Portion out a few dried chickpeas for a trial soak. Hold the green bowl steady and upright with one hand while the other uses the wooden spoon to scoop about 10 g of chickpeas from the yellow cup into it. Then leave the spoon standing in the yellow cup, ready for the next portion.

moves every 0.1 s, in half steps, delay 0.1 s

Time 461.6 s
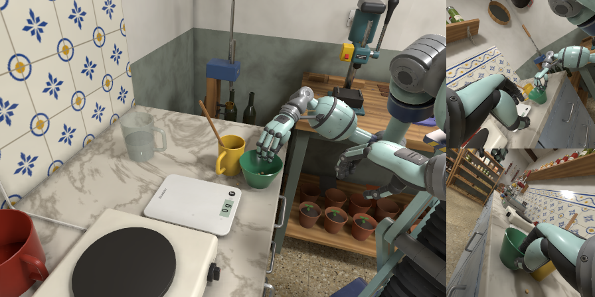C534 R542628427473591467443458429000t515537624i519550625m505552624r488558621e639625445 L568587354477591534552541425037t515479624i522428626m504427626r488427622e624563246

Rr500497499
Rt502518493
hold
Rm500497498
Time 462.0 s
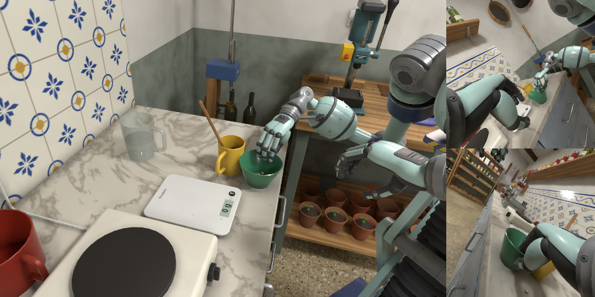C534 R542628427473591467443458429000t515537624i521550625m505552624r488557621e639625445 L568587354477591534552541425037t515479624i522428626m504427626r488427622e624563246

hold
hold
hold
hold
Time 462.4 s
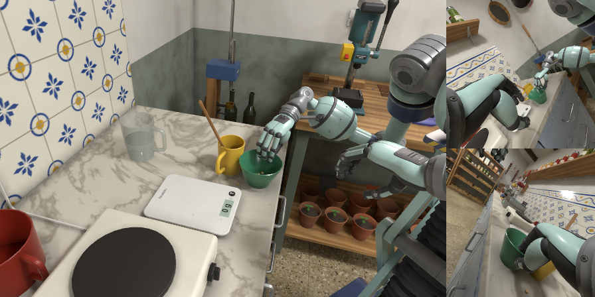C534 R542628427473591467443458429000t515537624i521550625m505552624r488557621e639625445 L568587354477591534552541425037t515479624i522428626m504427626r488427622e624563246

hold
hold
hold
hold
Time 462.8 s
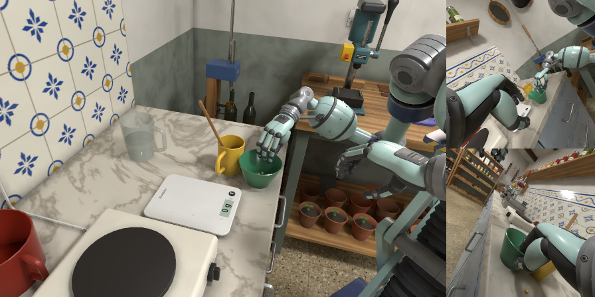C534 R542628427473591467443458429000t515537624i521550625m505552624r488557621e639625445 L568587354477591534552541425037t515479624i522428626m504427626r488427622e624563246

hold
hold
hold
hold
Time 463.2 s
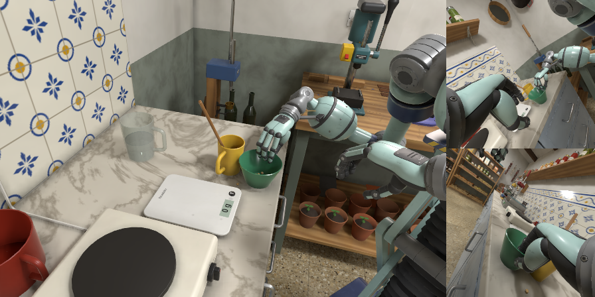C534 R542628427473591467443458429000t515537624i521550625m505552624r488557621e639625445 L568587354477591534552541425037t515479624i522428626m504427626r488427622e624563246

hold
hold
hold
hold
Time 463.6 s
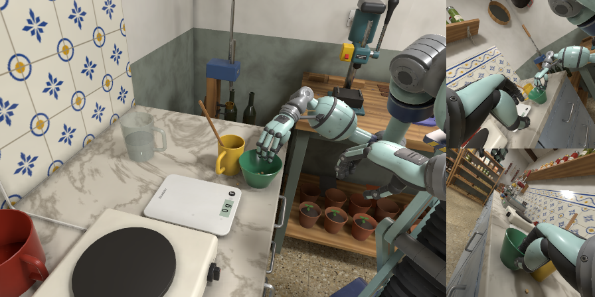C534 R542628427473591467443458429000t515537624i521550625m505551624r488557621e639625445 L568587354477591534552541425037t515479624i522428626m504427626r488427622e624563246

hold
hold
hold
hold
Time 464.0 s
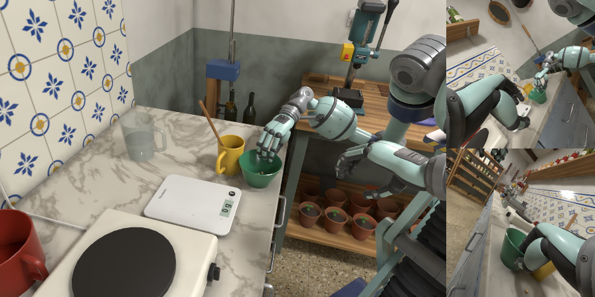C534 R542628427473591467443458429000t515537624i521550625m505551624r488557621e639625445 L568587354477591534552541425037t515479624i522428626m504427626r488427622e624563246

hold
Rt503518493i499487494m500498499
hold
hold
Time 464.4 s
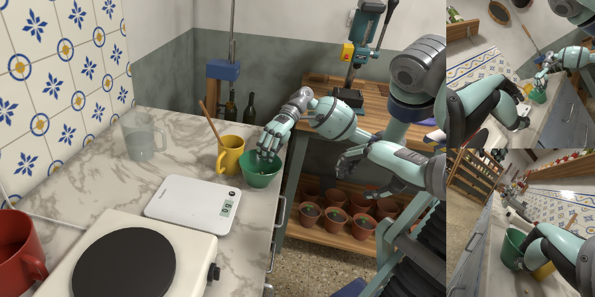C534 R542628427473591467443458429000t515537624i521550625m505552624r488557621e639625445 L568587354477591534552541425037t515479624i522428626m504427626r488427622e624563246

hold
hold
hold
hold
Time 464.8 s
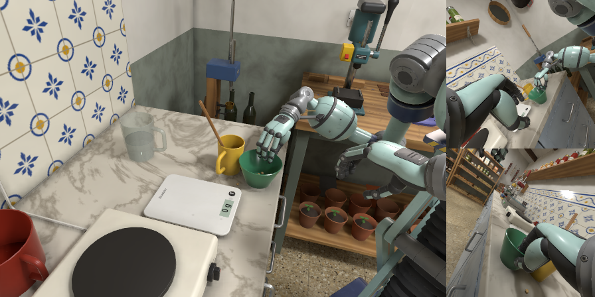C534 R542628427473591467443458429000t515537624i521550625m505552624r488557621e639625445 L568587354477591534552541425037t515479624i522428626m504427626r488427622e624563246

hold
hold
R506494500e487500510
R511488497e495494517
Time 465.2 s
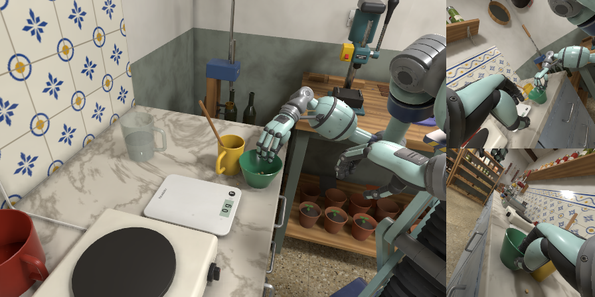C534 R542627427473591467443458429000t515537624i521550625m505552624r488557621e639625445 L568587354477591534552541425037t515479624i522428626m504427626r488427622e624563246

R514476497496500504500e502490521
R516464498487500510500e500494511
R516450501482498513500e491504497
R513440504479498516500e484508493
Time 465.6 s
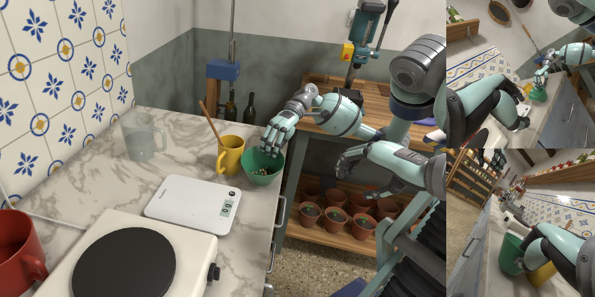C534 R544621426469587462445451432000t516537624i521551625m504552624r488557621e643623448 L568587354477591534552541425037t515479624i522428626m504427626r488427622e624563246

R514434514482498516500
R519432527486496511500
R523430539492494506500
R525432552496494501500
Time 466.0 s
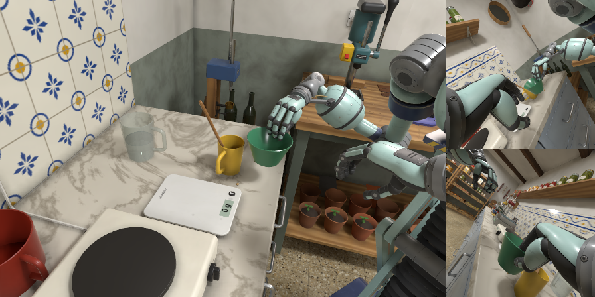C534 R547607429463579452452439437000t516537624i521551625m504552624r488557621e643622449 L568587354477591534552541425037t515479624i522428626m504427626r488427622e624563246

R513448564499502501500t501517493r500497499
R501466571500512500500
R487490574500520500500
R472510574499528501500
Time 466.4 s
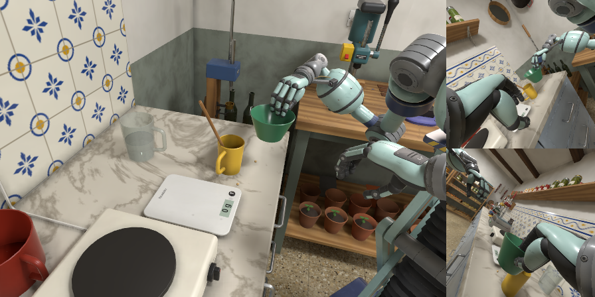C534 R548597443461579453449439439000t516537624i521551625m504552624r488557621e641618458 L568587354477591534552541425037t515479624i522428626m504427626r488427622e624563246

R458528565499532501500
R452542557500534500500
R451548550500536500500
R452548546500534500500
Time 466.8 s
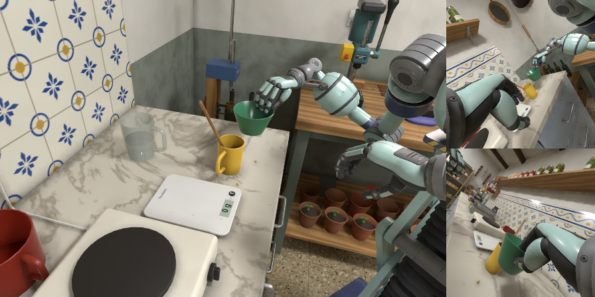C534 R538604457451579464436439454000t516537623i521551625m504552624r488557621e639619457 L568587354477591534552541425037t515479624i522428626m504427626r488427622e624563246

R461544537501528499500
R471540527504520496500
R485536516506512491500
R496532504507504490500t501517494m500499500
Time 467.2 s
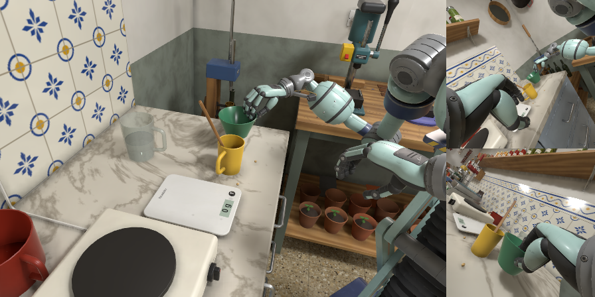C534 R530614465447581474427441465000t516537623i521551625m504552624r488557621e637622453 L568587354477591534552541425037t515479624i522428626m504427626r488427622e624563246

R501530501506500489500
R501530499506500489500
R500530500507500487500
R500528500507500487500e483502506
